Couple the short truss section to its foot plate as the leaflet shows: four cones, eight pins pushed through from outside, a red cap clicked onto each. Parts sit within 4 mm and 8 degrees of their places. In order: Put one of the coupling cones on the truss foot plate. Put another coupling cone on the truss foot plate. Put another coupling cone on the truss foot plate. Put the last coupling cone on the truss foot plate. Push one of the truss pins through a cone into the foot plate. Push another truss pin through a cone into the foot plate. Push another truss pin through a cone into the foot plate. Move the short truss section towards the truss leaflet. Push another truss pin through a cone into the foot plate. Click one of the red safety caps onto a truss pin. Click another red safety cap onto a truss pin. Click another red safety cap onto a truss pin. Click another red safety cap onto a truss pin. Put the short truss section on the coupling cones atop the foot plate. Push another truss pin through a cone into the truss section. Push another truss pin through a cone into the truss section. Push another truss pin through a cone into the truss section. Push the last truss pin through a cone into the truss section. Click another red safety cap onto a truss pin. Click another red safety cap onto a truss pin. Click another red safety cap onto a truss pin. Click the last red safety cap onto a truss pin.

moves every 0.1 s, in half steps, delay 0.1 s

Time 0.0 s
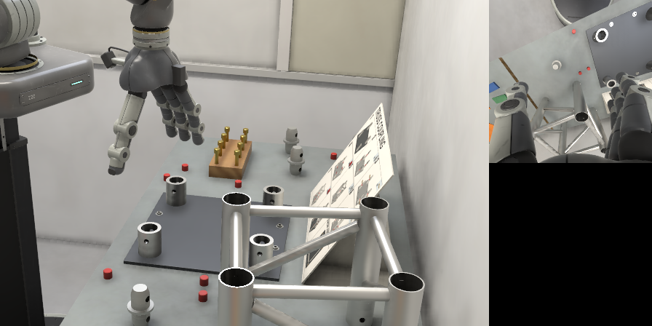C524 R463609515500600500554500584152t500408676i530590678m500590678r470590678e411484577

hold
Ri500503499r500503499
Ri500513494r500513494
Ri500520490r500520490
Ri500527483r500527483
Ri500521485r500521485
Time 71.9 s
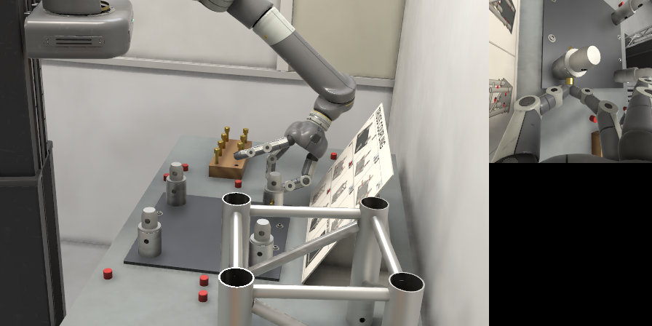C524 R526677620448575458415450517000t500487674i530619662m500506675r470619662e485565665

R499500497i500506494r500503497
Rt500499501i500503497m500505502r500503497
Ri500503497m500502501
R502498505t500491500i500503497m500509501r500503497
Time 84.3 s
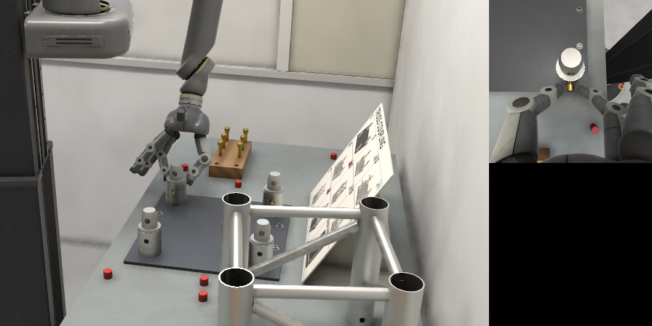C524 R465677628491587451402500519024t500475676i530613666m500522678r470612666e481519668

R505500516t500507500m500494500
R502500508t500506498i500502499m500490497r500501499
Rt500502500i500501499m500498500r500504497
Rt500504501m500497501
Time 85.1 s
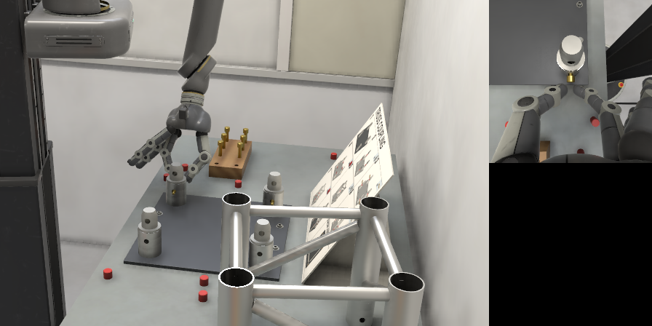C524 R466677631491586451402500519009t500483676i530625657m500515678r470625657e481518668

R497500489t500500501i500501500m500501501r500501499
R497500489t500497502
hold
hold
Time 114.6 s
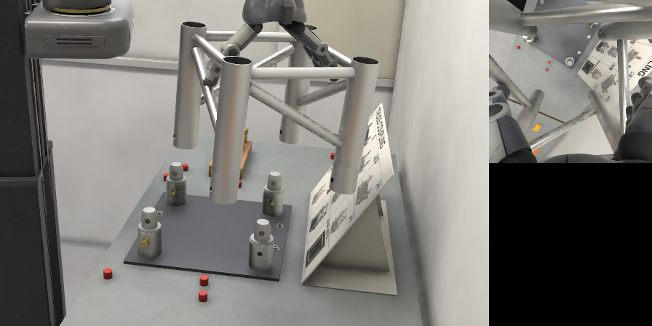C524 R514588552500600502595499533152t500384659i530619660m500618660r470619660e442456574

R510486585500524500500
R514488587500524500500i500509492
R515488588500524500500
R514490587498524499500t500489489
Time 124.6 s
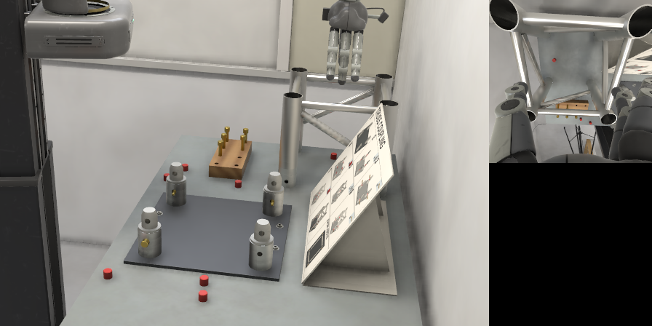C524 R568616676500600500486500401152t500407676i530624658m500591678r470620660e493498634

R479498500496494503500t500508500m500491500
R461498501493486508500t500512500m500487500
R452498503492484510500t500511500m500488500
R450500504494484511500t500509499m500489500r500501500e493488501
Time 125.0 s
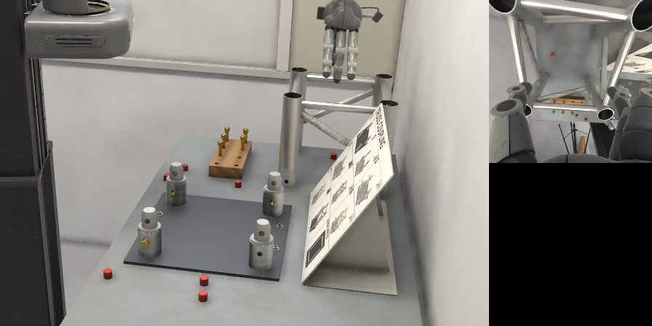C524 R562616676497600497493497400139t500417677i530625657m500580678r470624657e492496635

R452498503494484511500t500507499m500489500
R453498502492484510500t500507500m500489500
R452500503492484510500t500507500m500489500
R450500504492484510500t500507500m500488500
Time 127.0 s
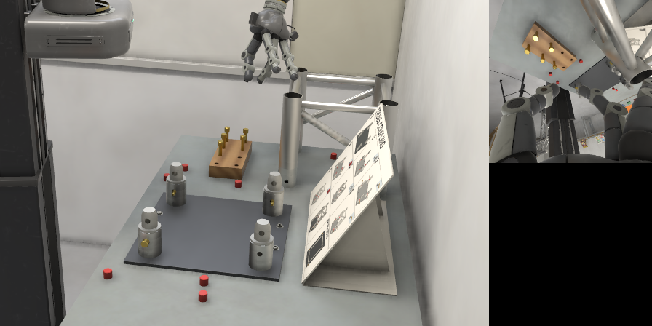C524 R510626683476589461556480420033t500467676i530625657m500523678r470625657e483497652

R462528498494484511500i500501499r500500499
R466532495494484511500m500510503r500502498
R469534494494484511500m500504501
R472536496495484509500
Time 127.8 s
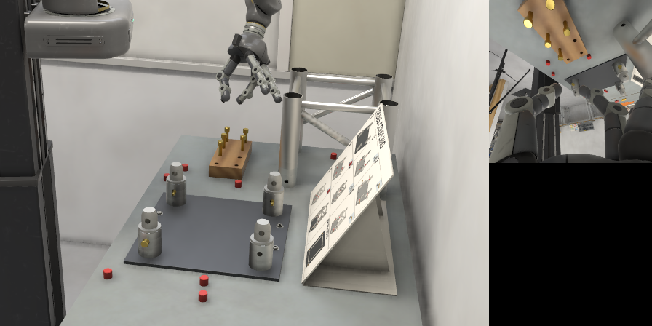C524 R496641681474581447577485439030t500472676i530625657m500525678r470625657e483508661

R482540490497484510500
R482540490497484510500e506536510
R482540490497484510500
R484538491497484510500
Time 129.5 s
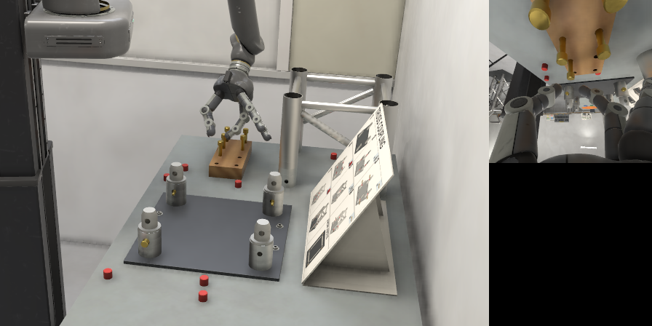C524 R489664676477574437592495460030t500472676i530625657m500525678r470625657e483531670

R502526501
R501524503t500504500m500496500
R500520500t500512500m500488500
R500514500
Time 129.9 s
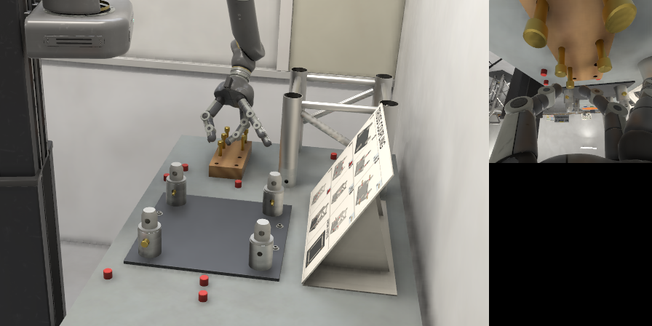C524 R489670677476574437592495460029t500473676i530625657m500525678r470625657e483536671

R500508500t500507498i500498502m500490496r500498502
Rt500516494i500494505m500476489r500493506
Rt500524489i500493506m500464480r500493506
Rt500524489i500492506r500492506
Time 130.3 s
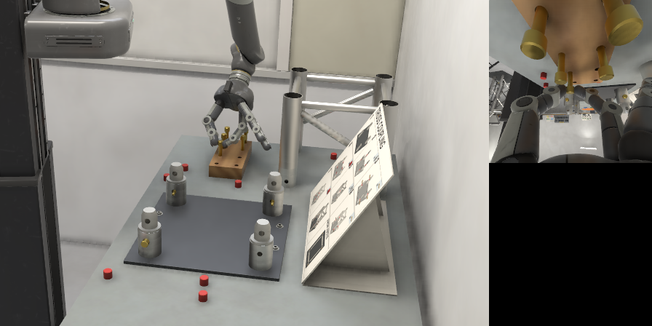C524 R489672677477574437592495460012t500481676i530624658m500516677r470624658e483538671

Ri500492506r500492506
Rt500522489i500492506m500466482r500492506
Ri500492505m500467482r500492505
Rt500521490i500492505m500467483r500492505
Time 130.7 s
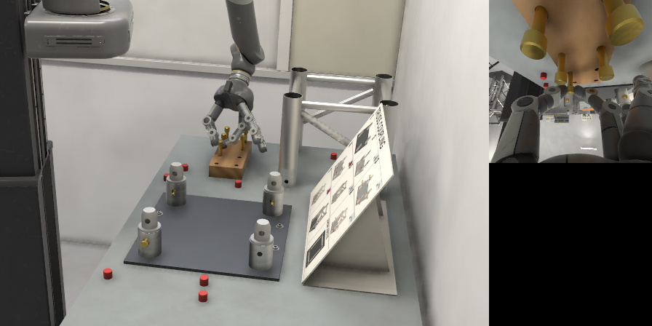C524 R489672677477574437592495460009t500482675i530613666m500515677r470613666e483538671

R500498500i500492505r500492505
R500488500i500492505r500492505
R500476500i500492504r500492504
R500462500e503464490
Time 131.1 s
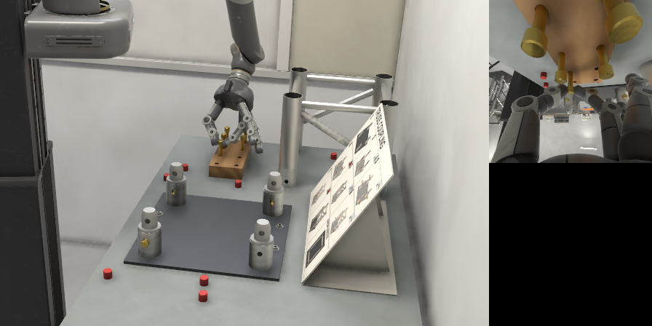C524 R489671677477574437592495460009t500483675i530603673m500515677r470603673e483537671

R500450500e503452486
R501446498500500500500i500496501m500468483r500496501
R500450488502500501500
R497466452507498499500
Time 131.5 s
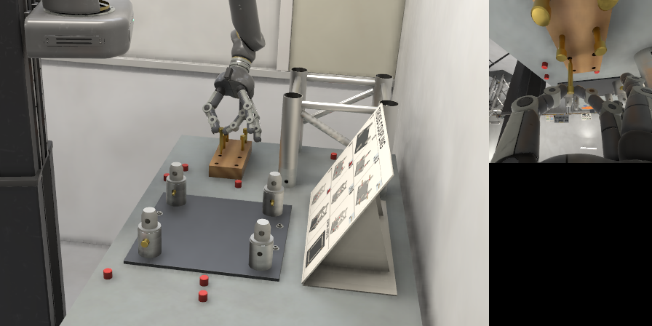C524 R489661677477575438592495461009t500483675i530597675m500515677r470596675e483528669

R498482412514496499500
R498490392520496497500
R502492389521496495500e526426420
R510490391521494495500e523434417
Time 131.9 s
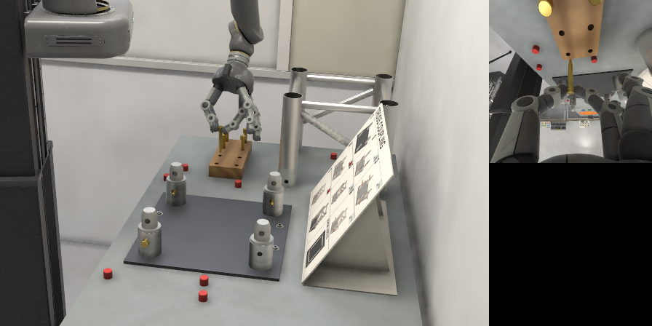C524 R489656661480581445593498463009t500483675i530594676m500515677r470594676e487512658

R520490392522494494500
R531488394523494492500
R536488397523494492500
R539488396524494490500
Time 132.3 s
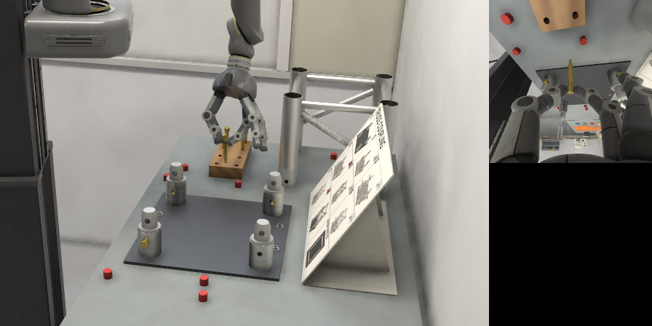C524 R493654637486590459594499467009t500483675i530594676m500515677r470594676e491497640

R539488396526494489500
R536490394526494489500e500462409
R534492393525494488500e498472412
R531496394526492487500e497480418
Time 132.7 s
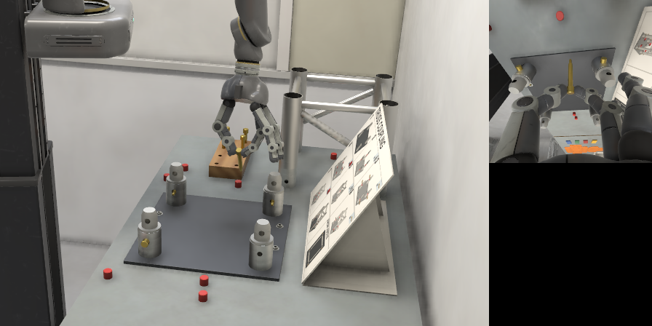C524 R502652614495597477596498472009t500483675i530594676m500515677r470594676e491488620

R529496393526492487500
R524496390527494485500
R527498389526494482500
R526498391525494480500
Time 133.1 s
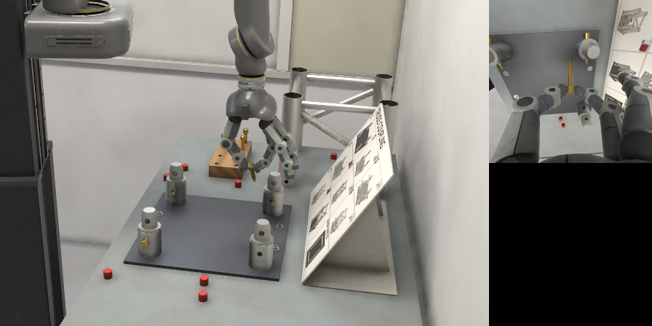C524 R508652594504600494597495476009t500483675i530594676m500515677r470594676e491485601

R527498389525494480500
R523498387526492478500e487524379
R521496386527492476500e482532383
R520496390525494475500
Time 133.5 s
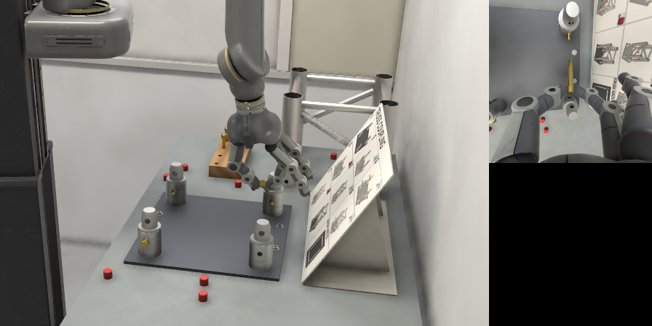C524 R514651567520597516596483480009t500483675i530594676m500515677r470594676e490489578

R518500389524494477500
R516508388526492478500
R513518389527492476500
R506532394525490475500
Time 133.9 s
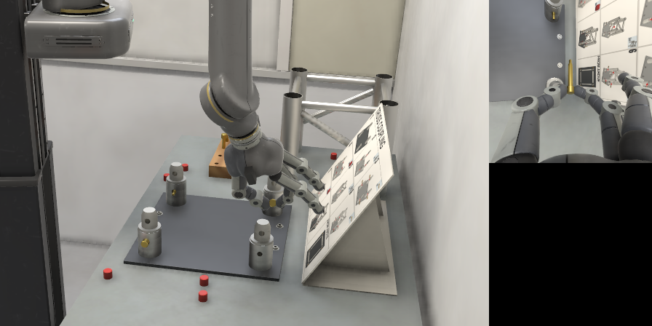C524 R518651543534587536594471481009t500483675i530594676m500515677r470594676e484499553

R493544400525490475500
R476554411526488478500
R461560421525488480500
R456560435522488480500
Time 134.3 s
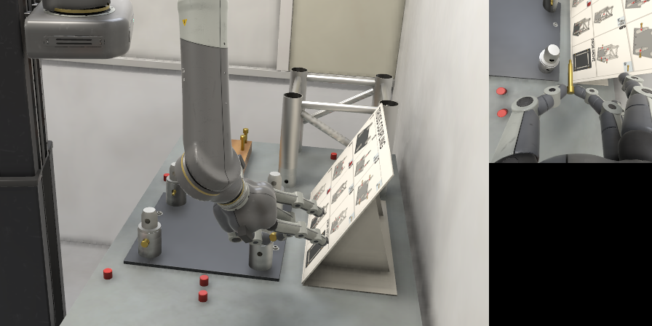C524 R517659522543571555590459483009t500483675i530594676m500515677r470594676e474523529

R456558446518490480500
R472552480512494486500
R492548518
R508536539
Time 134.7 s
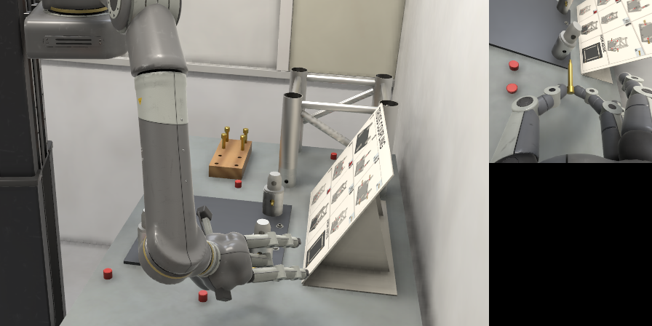C524 R508672511546557569585451484009t500483675i530594676m500515677r470594676e460551517

R507526541
R505514528
R503504520
R501498510
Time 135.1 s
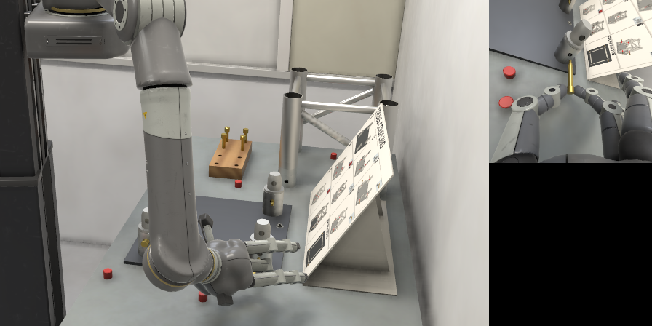C524 R509678519546556568585450483009t500483675i530594676m500515677r470594676e462554519

hold
R500500500
hold
hold
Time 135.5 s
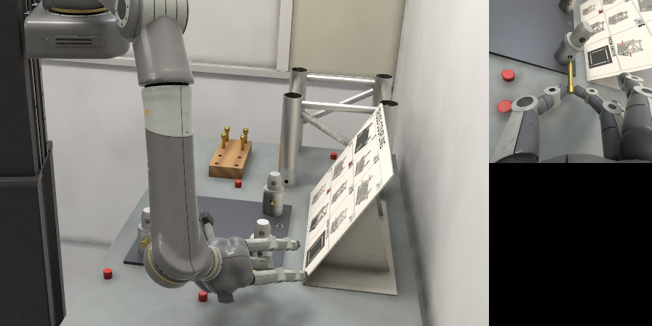C524 R509678520546556568585450483009t500483675i530594676m500515677r470594676e463553519

hold
R502500505501498498500
R502502508503496499500
R504502509
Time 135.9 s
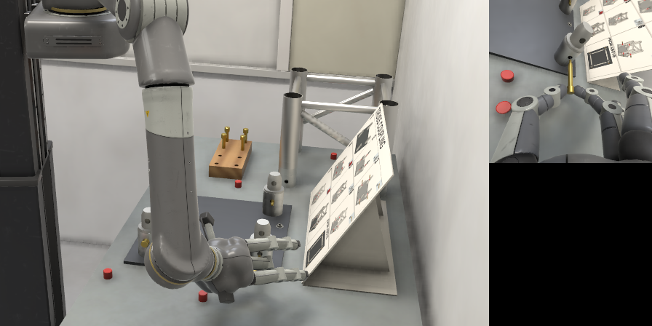C524 R509678521546556569585450483009t500483675i530594676m500515677r470594676e463553519

R504500509503498499500
R501500510
R501500510
R501500510
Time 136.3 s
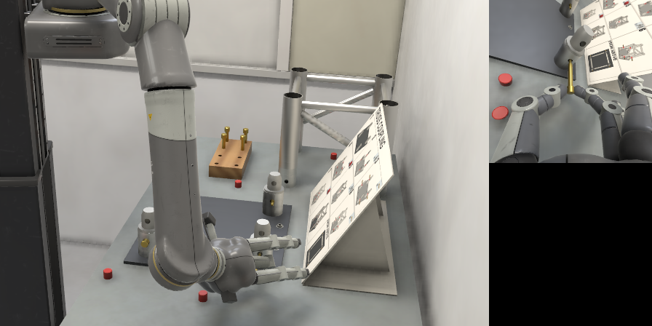C524 R510678523545555571585450484009t500483675i530594676m500515677r470594676e463554520

R501500510
R501498510
R501498510
R501500510
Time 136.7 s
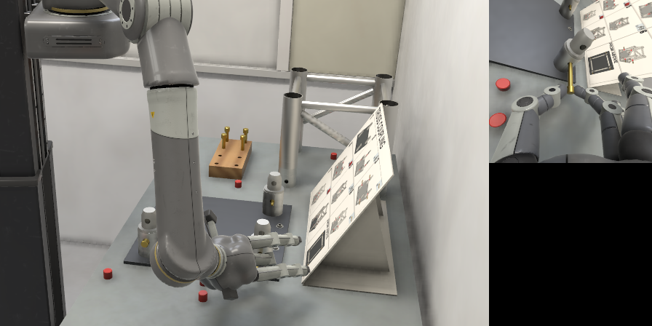C524 R510678525545555570585450484009t500483675i530594676m500515677r470594676e464553520

R500500512
R502500513
R501500510
R501500507
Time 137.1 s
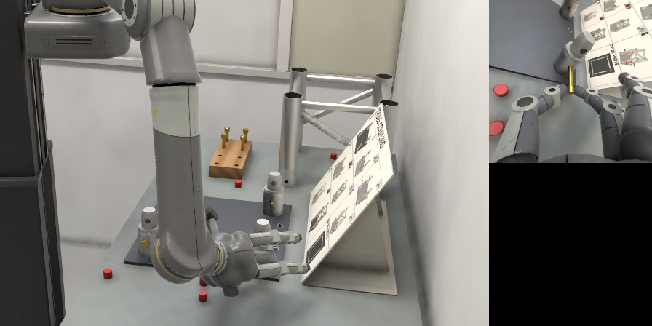C524 R511678528545555570585450484009t500483675i530594676m500515677r470594676e465552521

hold
hold
R502498513
R504498525
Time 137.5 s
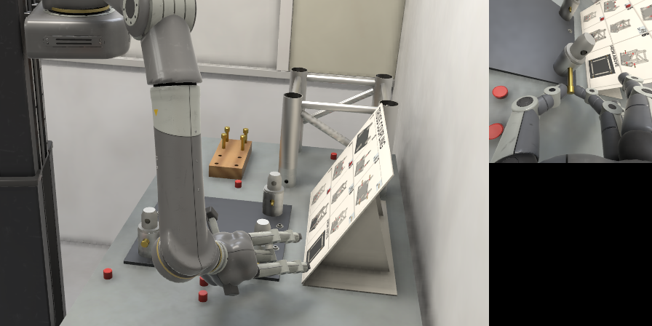C524 R511678528545555570585450484009t500483675i530594676m500515677r470594676e466552521

R504500530
R503500527t500516493m500476489
R503500524t500506498m500491497
R503500520t500499500m500501500
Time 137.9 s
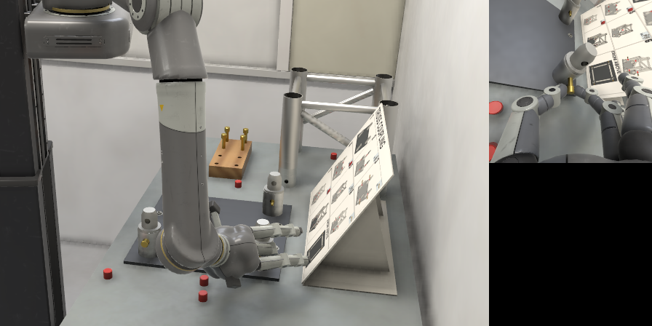C524 R512678535545555570585450484010t500482675i530594676m500515677r470594676e468550522

R502500513t500498500m500502500
Rt500497500m500502500
Rt500496500m500503500
Rt500494500i500514493m500505500r500513493
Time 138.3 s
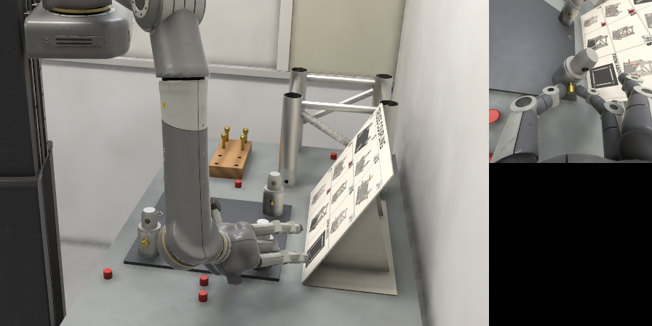C524 R512678537545555570585450484016t500480675i530594676m500518678r470594676e469549523

R499500493i500517491r500517491
R499500486i500520488r500522488
R495500479i500514490r500514491
R495500477t500503500i500514489m500497500r500513490
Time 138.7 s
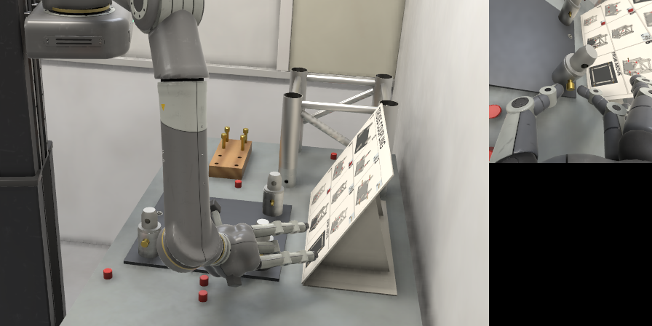C524 R512678535545555571585450484025t500475675i530613666m500523678r470615665e469549523

R498500483t500507500m500493500
R500498491t500506499i500504498m500490497r500506495e493500496
Rt500501500i500503498m500498500r500505495e493496496
Rt500503501m500497501
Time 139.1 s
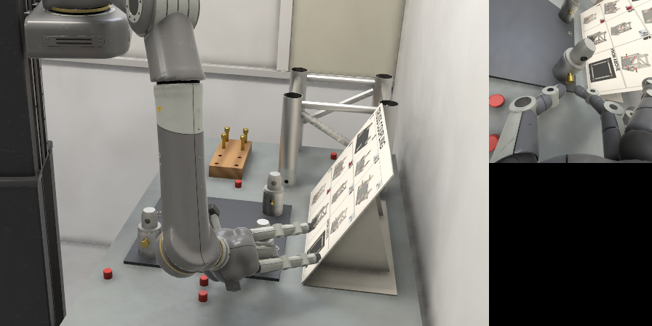C524 R511678531545555570585450484013t500480675i530624657m500515676r470621660e467551522

R499500502
R500500504t500504501m500497501
R501500510t500503499i500499500m500495498
R502500513t500513495i500494505m500480491r500502498
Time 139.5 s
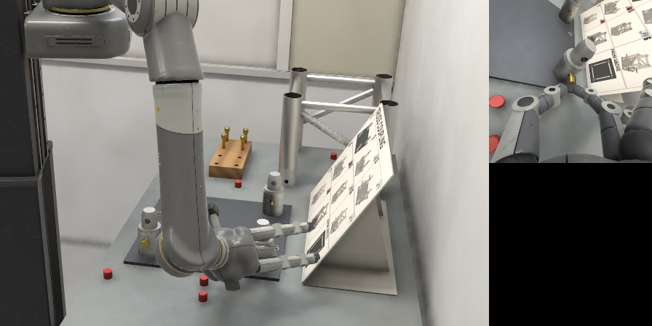C524 R511678532545555571585450484009t500482676i530625657m500514678r470620661e466550521

R502500513t500502500i500501500m500499500r500505495
R501500510t500504499i500499501m500495499r500504496
R501500507t500503499i500493506r500499501
Rt500498501i500501499m500505502r500503497
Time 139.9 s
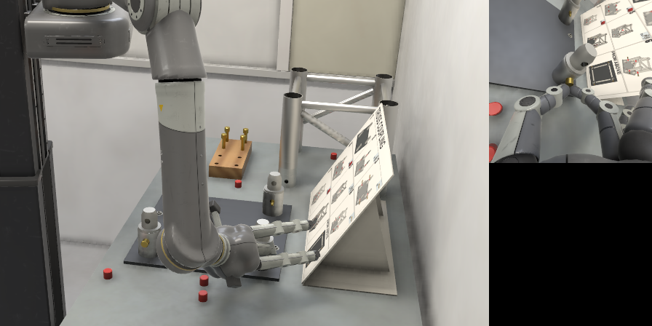C524 R512678534545555570585450484000t500487675i530623659m500507676r470618663e468549522

Rt500498501r500505496
R499500502r500505496
R498500499t500494501m500506501r500505496
R498498492t500484501i500501499m500513500r500505495
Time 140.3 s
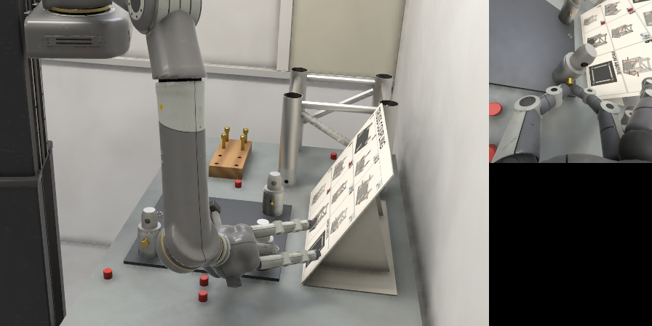C524 R512678534545555570585450484004t500486675i530624657m500513678r470621661e468549522

R495496479499500502500t500482500m500513500
R494496474492502507500t500490500m500509500
R493498476483504511500t500497500r500505496
R493500484476506514500t500501500
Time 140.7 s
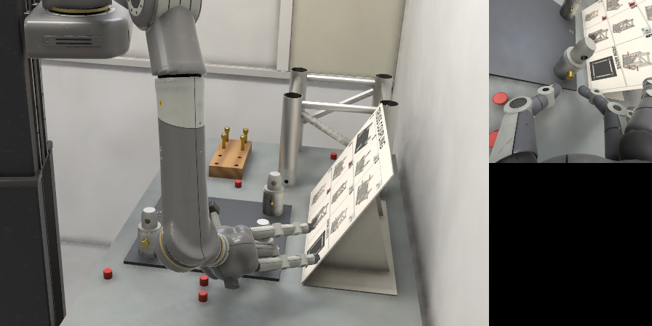C524 R511678530544559568587452485032t500470676i530624657m500525678r470620661e468548522

R492500489472506519500r500504496
R490500490469506519500r500501499
R490500492469506519500
R489500494469506519500
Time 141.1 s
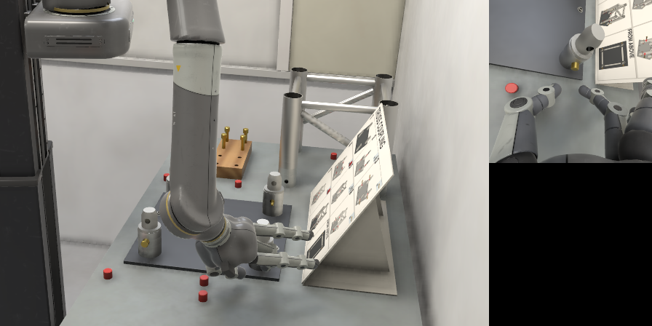C524 R508679527538577551592461490031t500471676i530624657m500526678r470625657e476536529

R489500494469506519500
R489500494467508518500
R489500494467508518500
R487498495467506518500
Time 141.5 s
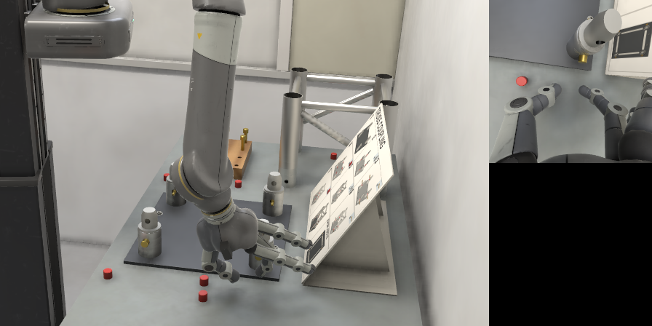C524 R506679525529591529596472492031t500471676i530624657m500526678r470625657e485525540

R487498495468506517500
R486498497468508517500
R485496494467508518500
R482496495467506518500
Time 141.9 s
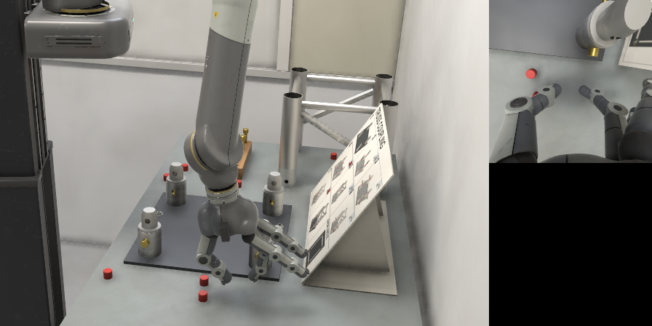C524 R502679523518598505598482492031t500471676i530624657m500526678r470625657e492518552

R483496498468506517500
R481496497466508516500
R480496496466508516500
R479496497465506515500
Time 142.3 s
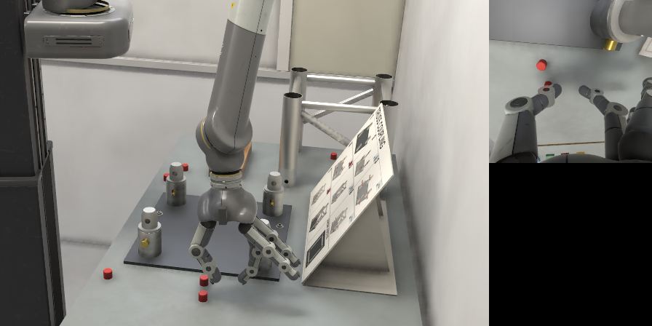C524 R497678521505598480599493489031t500471676i530624657m500526678r470625657e502518570

R479494497464504512500
R479492497463504509500
R474494497463504509500
R473494499461502508500
